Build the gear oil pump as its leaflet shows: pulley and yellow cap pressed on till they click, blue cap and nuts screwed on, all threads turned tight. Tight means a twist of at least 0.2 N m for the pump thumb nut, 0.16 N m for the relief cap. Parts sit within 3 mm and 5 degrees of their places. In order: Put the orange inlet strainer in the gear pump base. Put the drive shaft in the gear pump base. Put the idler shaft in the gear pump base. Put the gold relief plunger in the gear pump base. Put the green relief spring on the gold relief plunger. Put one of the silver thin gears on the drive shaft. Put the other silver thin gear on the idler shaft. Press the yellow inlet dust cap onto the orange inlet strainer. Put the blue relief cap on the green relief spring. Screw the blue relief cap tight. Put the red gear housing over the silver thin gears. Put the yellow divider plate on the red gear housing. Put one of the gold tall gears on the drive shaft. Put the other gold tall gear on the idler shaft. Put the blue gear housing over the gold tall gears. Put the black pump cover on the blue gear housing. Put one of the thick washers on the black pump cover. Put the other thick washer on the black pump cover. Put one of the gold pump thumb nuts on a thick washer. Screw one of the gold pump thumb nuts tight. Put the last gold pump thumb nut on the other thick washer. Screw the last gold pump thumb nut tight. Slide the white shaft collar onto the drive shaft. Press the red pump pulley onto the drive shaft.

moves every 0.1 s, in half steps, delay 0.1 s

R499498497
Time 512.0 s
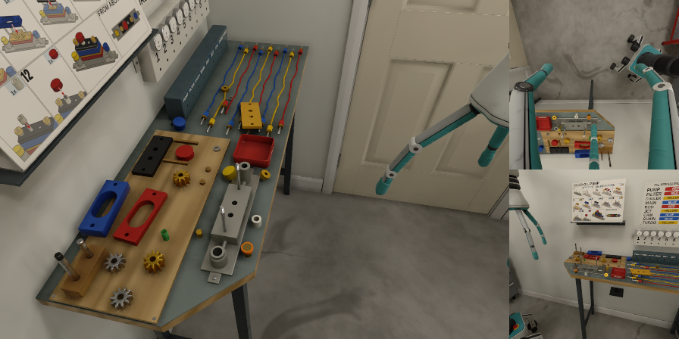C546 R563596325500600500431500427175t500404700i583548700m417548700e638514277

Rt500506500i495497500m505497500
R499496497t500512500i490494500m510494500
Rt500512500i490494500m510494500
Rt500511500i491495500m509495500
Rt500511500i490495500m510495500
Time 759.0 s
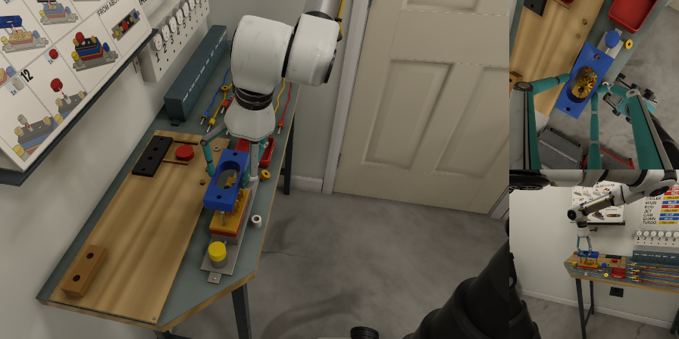C546 R489635372485599505596516477037t500441699i507504700m494504700e549537441

R505498498495500497500
R504502497496500498500
R504506497
R502508496
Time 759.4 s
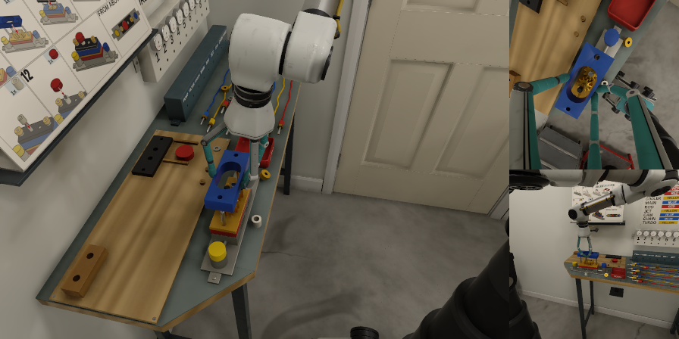C546 R490636372487599502596513477037t500441699i507504700m494504700e550538441

R502510496
R502510496
R502510496
R501510498
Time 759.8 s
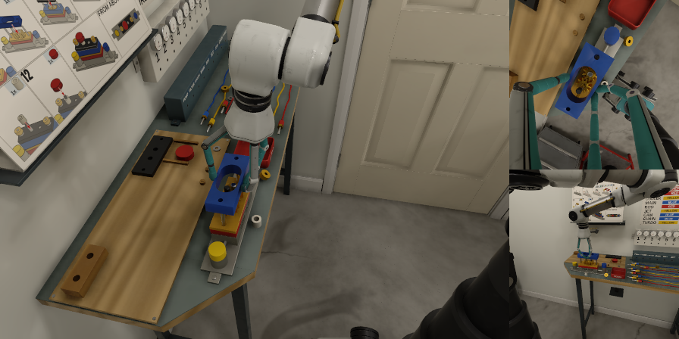C546 R490638372487599502596513477037t500441699i507504700m494504700e549539441

R501510498
R501510498
R504506497
hold
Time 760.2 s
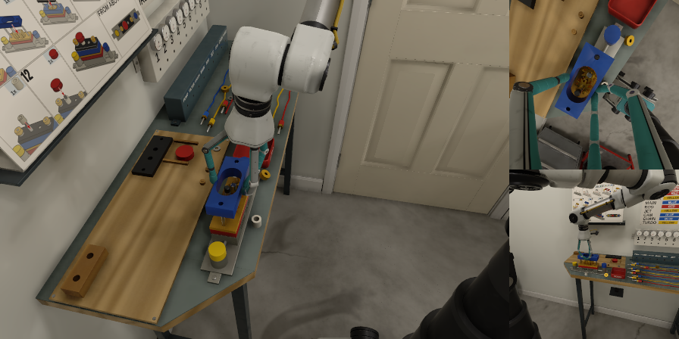C546 R490640372487599502596513477037t500441699i507504700m494504700e549540441

R502500496
hold
hold
hold
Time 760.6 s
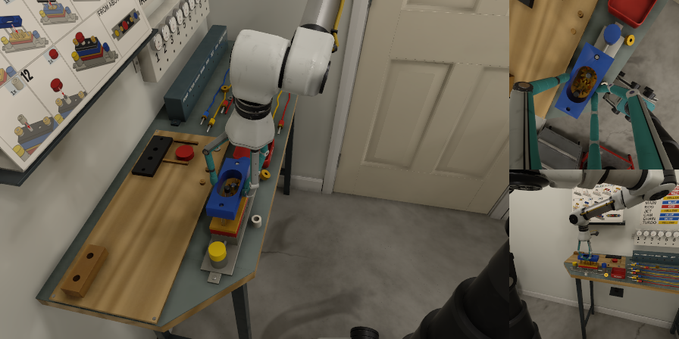C546 R490641372487599502596513477037t500441699i507504700m494504700e549541441

R501504498
R501510498
R503510499500500500500
R502504496
R502498496
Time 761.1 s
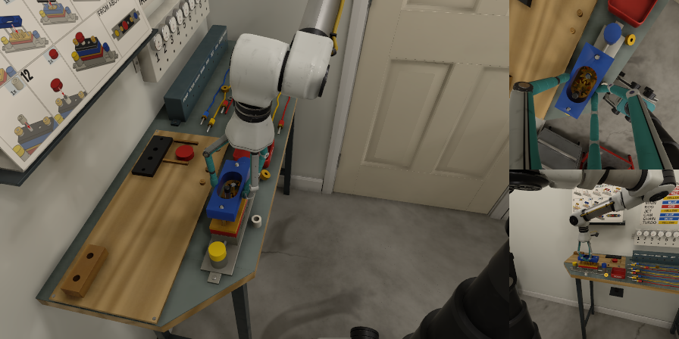C546 R490643372488599502596513477037t500441699i507504700m494504700e549542441

hold
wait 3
R502498496
R502502496
R502508496
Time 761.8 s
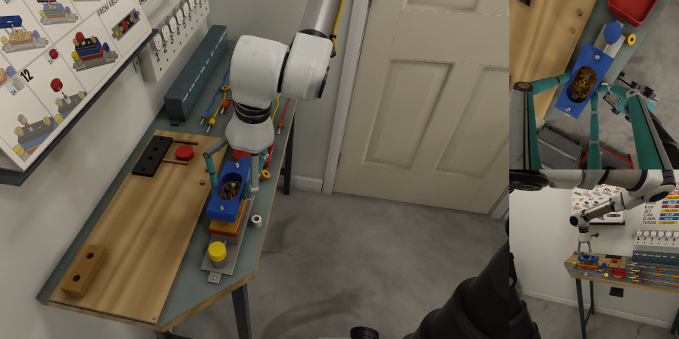C546 R490644372488599502596513477037t500441699i507504700m494504700e549542441

R501510498
R501510498
R501510498
R502510496
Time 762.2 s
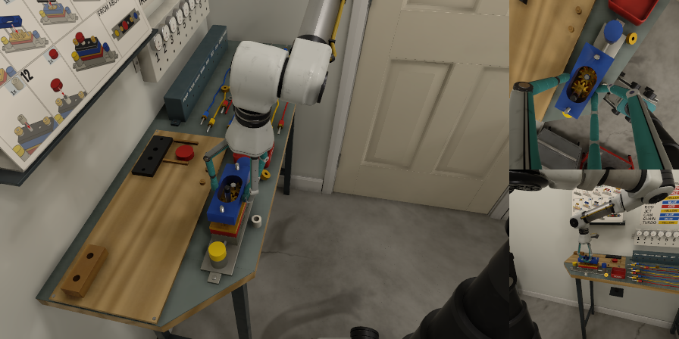C546 R490646372488599502596513477037t500441699i507504700m494504700e549543440

R504510497
R504508497
R504508497
R502510496
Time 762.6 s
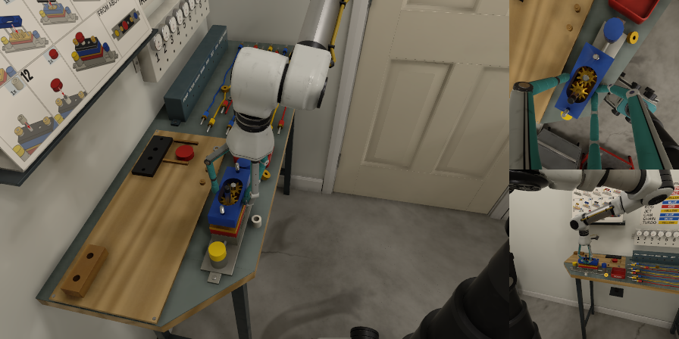C546 R490648372488599502596513477037t500441699i507504700m494504700e548544440

R502510496
R501510498
R501504498
hold
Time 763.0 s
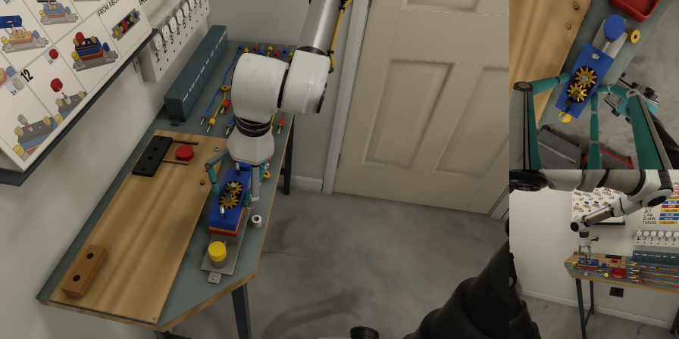C546 R490650372487599502596513477037t500440699i507504700m494504699e548546440

hold
Rt500481500i510506500m490506500
Rt500476498i513508499m487508499
Rt500471496
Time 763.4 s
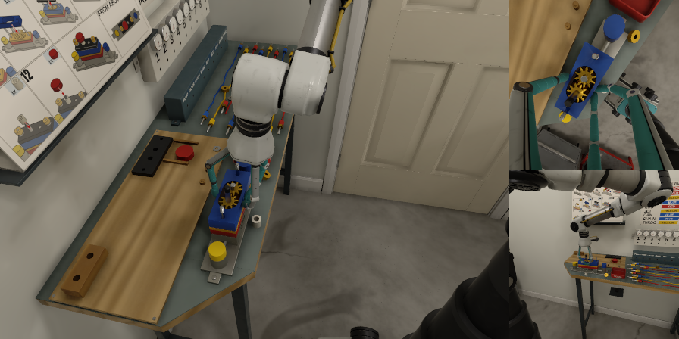C546 R490650372487599502596513477056t500427700i514507699m487507699e548546440

R501500498t500486498i506505500m494504500
Rt500501501i497498501m502498501
Rt500509503i494497501m504497501
Ri494496500m505497501
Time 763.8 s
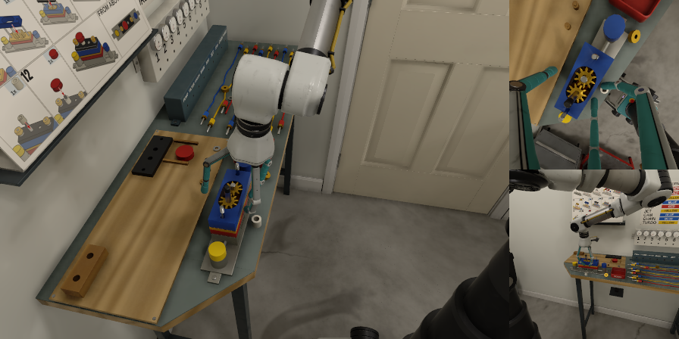C546 R490651372487599502596513477067t500417699i516510700m484510699e548546440

Rt500504501
hold
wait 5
R505498496t500505500i506503500m494503500
R505494496t500511500
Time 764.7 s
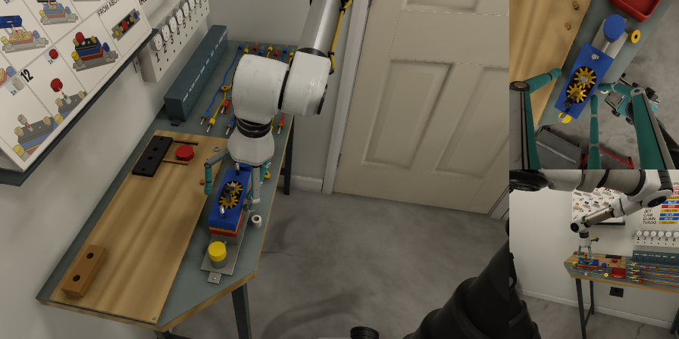C546 R490651372487599502596513477061t500422700i514508699m486508700e548546440

R507480499500504500500t500511500i505503500
R503460506499510502500t500511500
R498434520497520505500t500512500e535464524
R488418534495532509500t500512500
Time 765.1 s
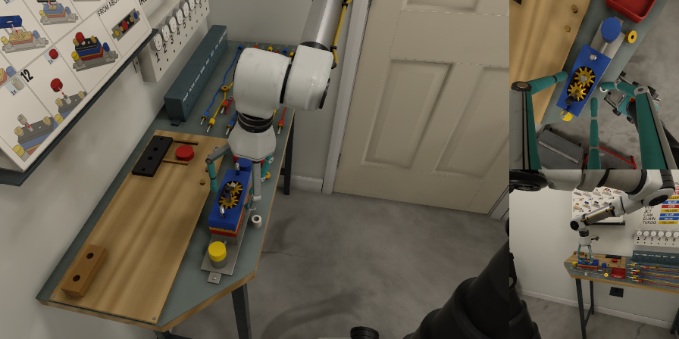C546 R490645373486599502595514472058t500438700i519511699m481511700e551543442

R466420550493546512500t500512500
R440434560491558513500t500512500
R414462569490564515500t500512500
R396484573489566517500t500512500
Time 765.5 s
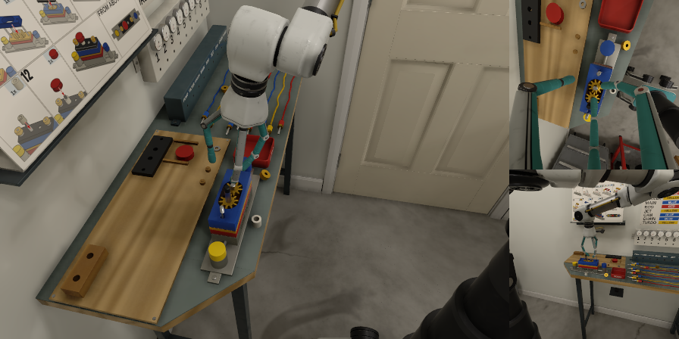C546 R483635382480598502584518448049t500452700i519511699m481511700e556539445

R393508576488564518500t500512500
R391522575489562519500t500512500e488518493
R394534574487560520500t500512500
R394538574487560520500t500513500
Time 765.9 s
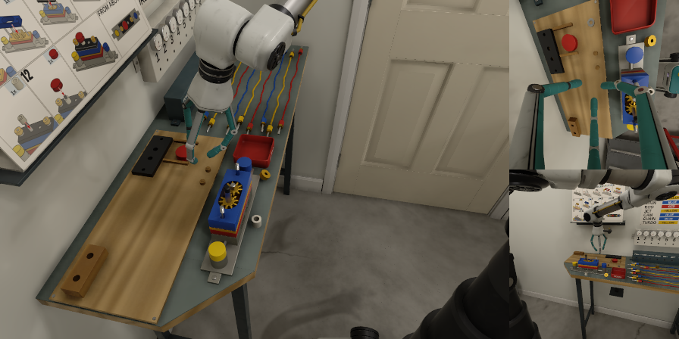C546 R464636395472596504556520420038t500467700i519511699m481511700e556541444

R397542576487558520500t500505498i492495497m508495497
R397544576487556520500t500501500i499500500m500500499
R399546577484556521500t500503499i498499499m502499499
R400546575484554521500t500513498i490494497m510494497
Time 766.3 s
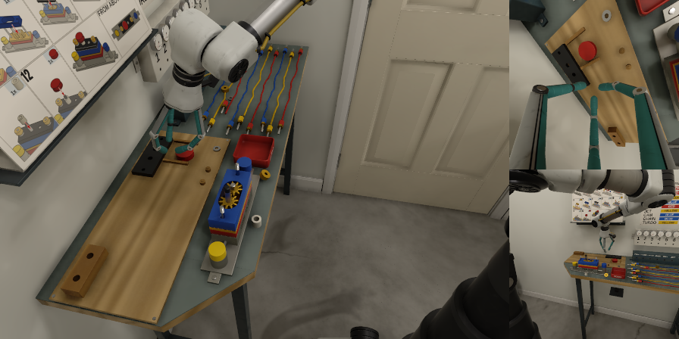C546 R442645410463593507519515403029t500476699i516509699m483509698e549549440

R406544572484550521500t500501500i503501501m498501501e463542468
R415542563486544517500t500498502i505503502
R435538549488534514500t500494502
R457532533492524510500
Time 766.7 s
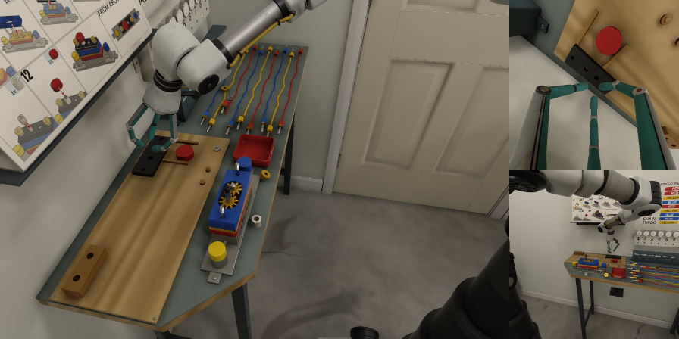C546 R428651421457590509493507400028t500478700i517510699m483510699e544554436

R480520516496512507500m499501500
R493506505
hold
hold
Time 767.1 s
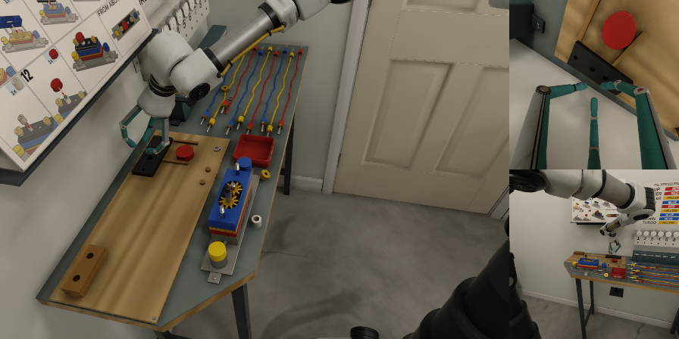C546 R423655424454588510485504401031t500478700i519511700m481511699e541558433

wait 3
R504506497
R504516497
R502524496
R502524496
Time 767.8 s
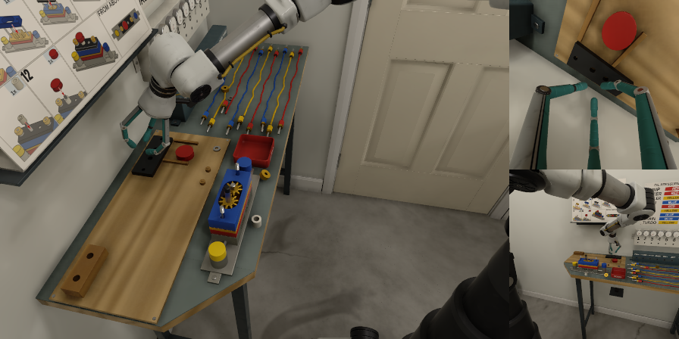C546 R424656424454588510485504401031t500478700i519511700m481511699e541559433

R502516496
hold
hold
hold
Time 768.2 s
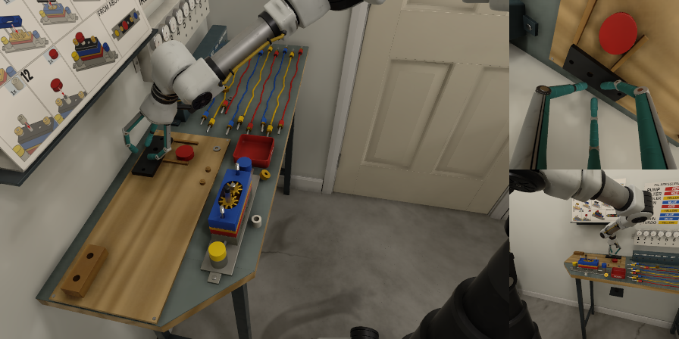C546 R424660424454588510485504401031t500478700i519511700m481511699e541561432

hold
R502502496
R502506496
R502508496
R501508498
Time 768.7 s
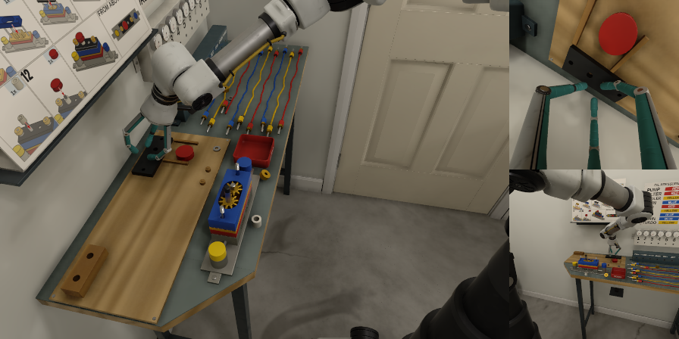C546 R424661424454588510485504401030t500478700i517510699m481511699e541561431

R501510498
R501510498i504501501
R501496498
Ri506502502
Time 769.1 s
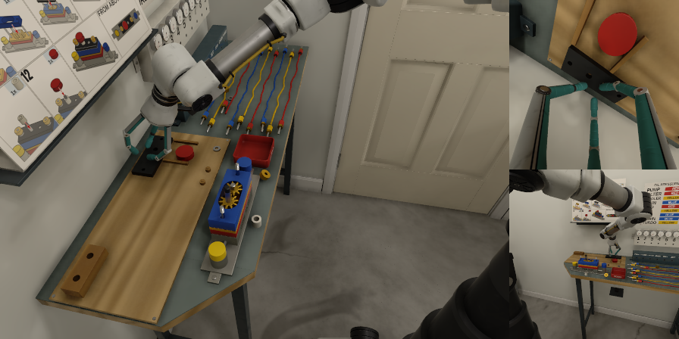C546 R424661424454588510485504401028t500478700i515510698m481511699e541562431

hold
Ri506502502
Ri506502502
hold
R503500495i506502502
R502500492
R500502487
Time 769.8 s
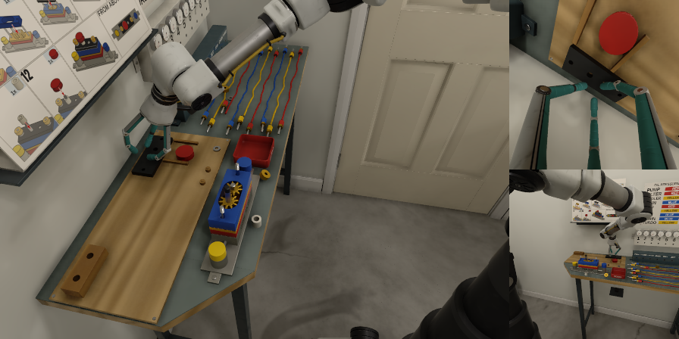C546 R423661424454588510485504401030t500478700i518510699m481511699e541561431

R499502481i507503502
R497502476
R496502470i507505502
R496502466i507506502
